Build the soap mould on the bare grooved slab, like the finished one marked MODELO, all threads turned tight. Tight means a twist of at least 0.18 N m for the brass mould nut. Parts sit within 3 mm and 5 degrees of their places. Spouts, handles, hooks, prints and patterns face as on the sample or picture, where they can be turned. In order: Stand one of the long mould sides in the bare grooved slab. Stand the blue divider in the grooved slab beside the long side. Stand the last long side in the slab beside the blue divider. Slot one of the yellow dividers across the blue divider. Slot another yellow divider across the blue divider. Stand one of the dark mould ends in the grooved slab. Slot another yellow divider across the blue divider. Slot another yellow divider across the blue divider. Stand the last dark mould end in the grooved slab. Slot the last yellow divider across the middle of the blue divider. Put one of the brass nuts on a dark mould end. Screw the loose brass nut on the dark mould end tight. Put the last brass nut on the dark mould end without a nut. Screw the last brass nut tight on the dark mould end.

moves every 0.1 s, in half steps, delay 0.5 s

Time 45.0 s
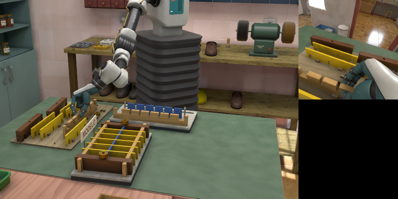C519 R429644612488590458403500526006t515537624i525558626m506558625r491540562l480539556e472592706

hold
Rr500501499l500501499
hold
hold
Rr500497501
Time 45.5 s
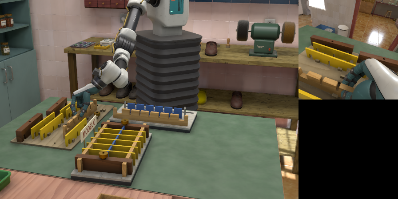C519 R429644612488590458403500526006t515537624i523557626m506558625r490540558l479540553e472592706

hold
R501494504
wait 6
R501476504
R503456503
R504430504500498500500
R513414507500492500500
R527414510500482500500
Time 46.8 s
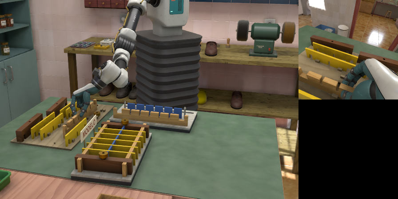C519 R429643612488590458403500526006t515537624i523557626m506558625r490538558l479541552e472592706

R544424516500472500500
R554440517500466500500
R558448519500462500500
R558458519500462500500
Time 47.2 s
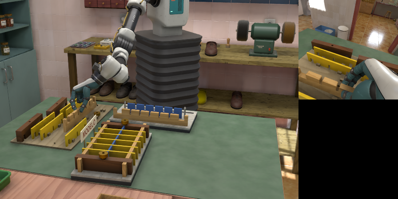C519 R430636612489590457403500525006t515537624i523557625m506558625r490538558l479541552e469592707

R556464517500462500500
R558470516500462500500
R556474515500462500500
R558482516500462500500
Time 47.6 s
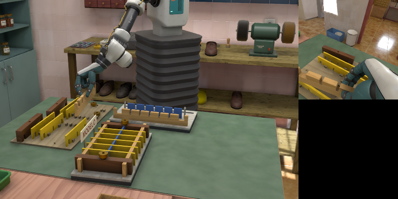C519 R438621614496590456400500508006t515537624i523557625m506558625r490538558l479541552e461593713

R558490516500462500500
R555502516500466500500
R551508514500468500500
R540514512500474500500
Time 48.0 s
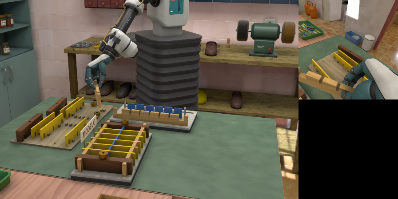C519 R450614617508590456402499481006t515537624i523557625m506558625r490538558l479541552e455594720

R527514507500482500500
R514508503
hold
hold
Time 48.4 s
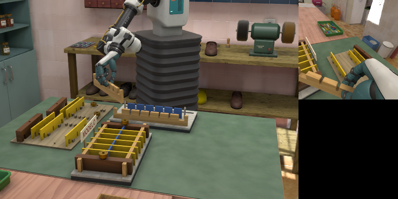C519 R462612620519590460410499455006t515537624i523557625m506558625r490538558l479541552e452595724

hold
hold
hold
R501498501
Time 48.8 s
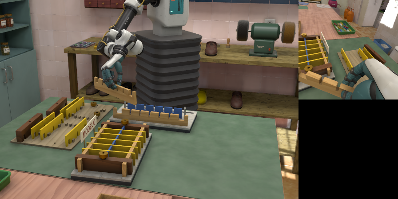C519 R468616622524590463417499444006t515537624i523557625m506558625r490538558l479541552e451597727

R503498500501500501500
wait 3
B500504495
B500515481
B500529462
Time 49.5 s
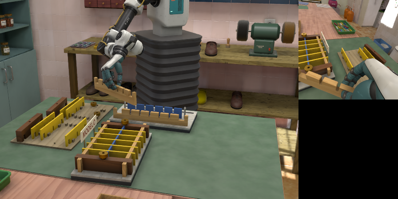C519 R468616621524590463417499444006t515537624i523557625m506558625r490538558l479541552e452597727

B500539450
B500540448
B500534457
B500521473
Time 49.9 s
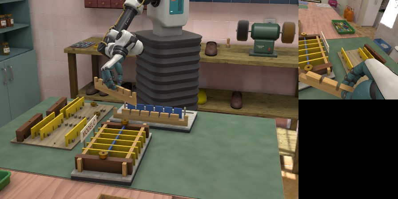C519 R468616622524590463417499444006t515537624i523557625m506558625r490538558l479541552e453597727

hold
hold
hold
hold
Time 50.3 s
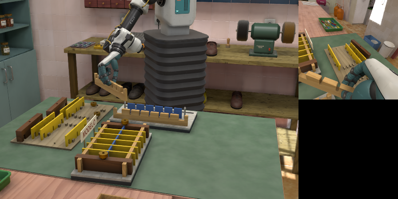C519 R462615638518590460411499455006t515537624i523557625m506558625r490538558l479541552e460598744

hold
hold
hold
hold
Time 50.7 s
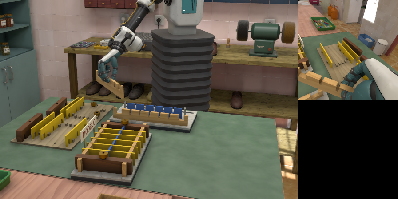C519 R459616643517590460409499460006t515537624i523557625m506558625r490538558l479541552e462597750

hold
hold
R516490502500494500500
R535484504500488500500
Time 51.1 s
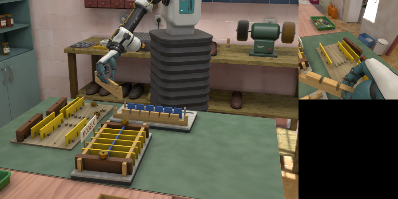C519 R459616643517590460409499459006t515537624i523557625m506558625r490538558l479541552e462597750

R558490505501478501500
R574500506501470501500
R586508505501466501500
R590516506501464501500
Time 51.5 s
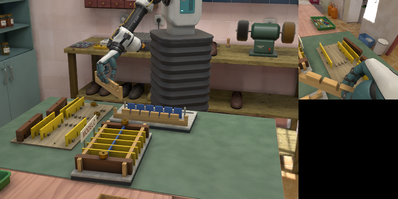C519 R459616643517590460409499459006t515537624i523557625m506558625r490538558l479541552e462597750

R592520505501464501500
R590520506501464501500
R592522505500462500500
R593524506500462500500
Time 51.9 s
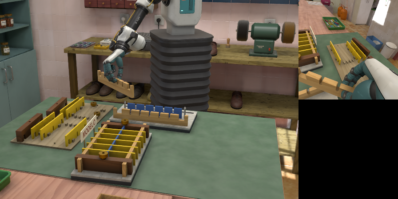C519 R469615644522590463415499447006t515537624i523557625m506558625r490538558l479541552e466600750

R592526508501462501500
R590528506500464503500
R586536505501466501500
R578540505501470501500
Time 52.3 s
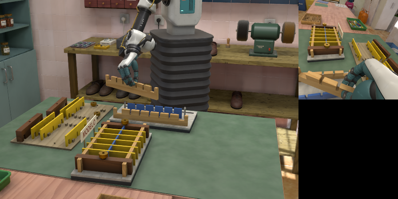C519 R488620645529591471432499427006t515537624i523557625m506558625r490538558l479541552e479607751

R552538505500480500500
R523532503500490500500
R506518503
hold
